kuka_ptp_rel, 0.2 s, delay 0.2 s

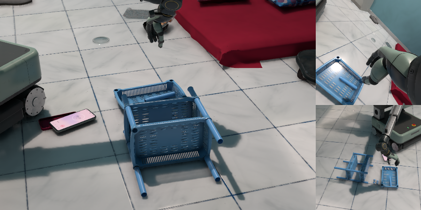R joints 58 73 235 201 34 -89 -122, 532 -580 259, 4 -3 -100, 52 85 0, 41, tips 15 19 124, 21 74 125, 4 75 125, -12 76 122. Torso joints 192. Camera -938 -1420 989, 75 42 -51, 49 -87 -1

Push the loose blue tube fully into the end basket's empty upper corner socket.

PTP_REL {A1 0.01, A2 -0.12, A3 0.3, A4 0.3, A5 0.00, A6 0.10, A7 -0.08}
GRIP(41.3)
SET_torso({t1 -9.9})
